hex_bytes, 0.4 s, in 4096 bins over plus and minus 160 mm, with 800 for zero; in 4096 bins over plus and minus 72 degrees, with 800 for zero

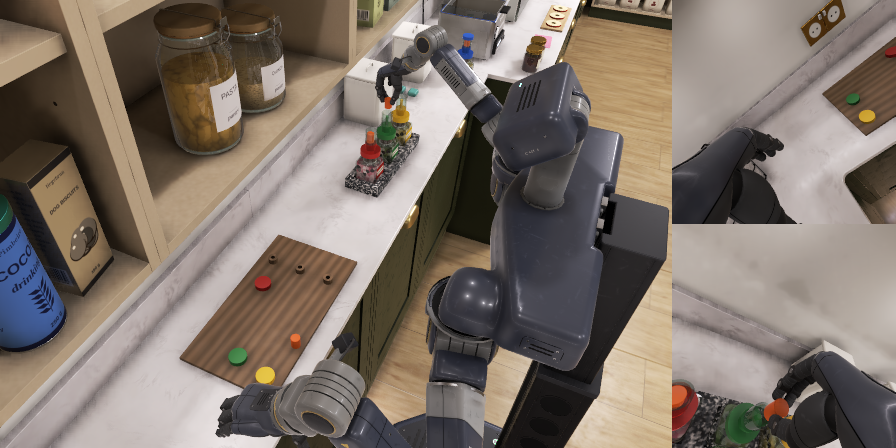R 154 810 1411, 0 100 0, -71 0 70, 14, tips 15 32 124, 24 61 125, 6 61 125, -10 42 56, -22 41 51. L -102 787 387, 0 100 0, 90 0 -44, 96, tips 15 12 123, 21 -106 124, 4 -106 125, -13 -107 122, -28 -104 102. Base. Camera 1047, 0 68 73, 100 0 0

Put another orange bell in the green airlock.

8077F280E800800800FEB800800800800800800800800800800800800800800800800800800800800800000800800800800800800800800800800800800800800800800800800
